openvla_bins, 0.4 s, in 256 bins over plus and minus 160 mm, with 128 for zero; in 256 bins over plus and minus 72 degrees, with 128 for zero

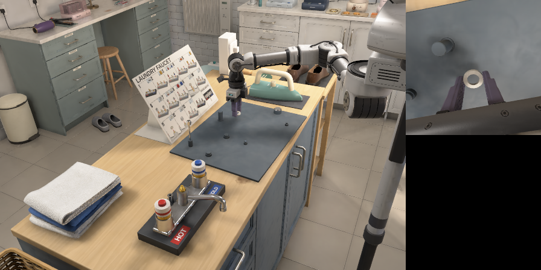R 146 -102 1614, 6 84 54, 47 -50 73, 33. Base. Camera 838, -5 -84 -54

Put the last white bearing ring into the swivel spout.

100 133 45 128 128 128 1 128 128 128
